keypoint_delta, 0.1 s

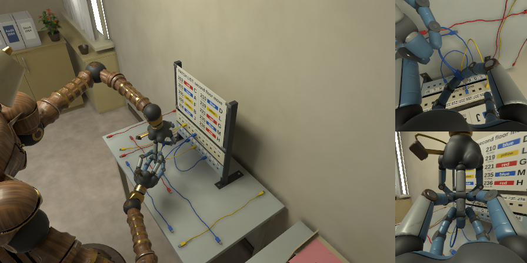R -196 1018 986, 33 -31 89, 74 67 -4, 37, tips 0 -28 178, 30 0 179, 0 29 179, -29 0 179. L -163 1017 1078, 11 95 29, -94 0 35, 9, tips 0 14 162, 116 0 177, 0 -15 162, -116 0 177. Base. Camera 2049, 1 65 76, 100 -2 0

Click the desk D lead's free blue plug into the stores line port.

R509505528504504501498497500t500500501i497500500m500499500r501500500 L497504489508500496491500502t500492494i500500500m500513490 B500500500
